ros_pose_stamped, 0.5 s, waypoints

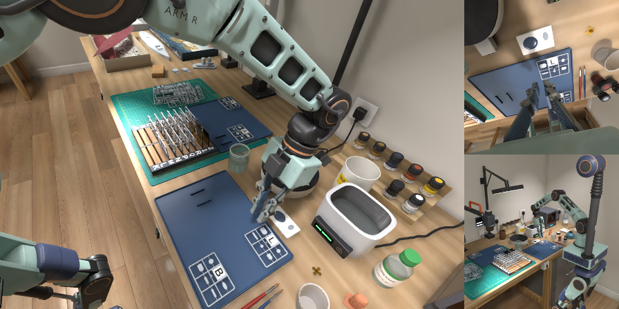R 563 -141 877, -30 0 -95, -1 -100 0, 14. Base. Camera 322 -351 1338, 42 60 -68, 85 -52 6
pose: {position: {x: 0.5626, y: -0.1407, z: 0.8769}, orientation: {x: -0.989, y: 0.004, z: 0.151, w: 0.001}}
gripper: {position: 0.0140}
base: {forward: 0.0000, left: 0.0000, turn_left: 0.000}

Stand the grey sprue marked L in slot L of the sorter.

pose: {position: {x: 0.5793, y: -0.1857, z: 0.8574}, orientation: {x: -0.973, y: 0.006, z: 0.229, w: -0.004}}
base: {forward: 0.0002, left: 0.0003, turn_left: 0.000}
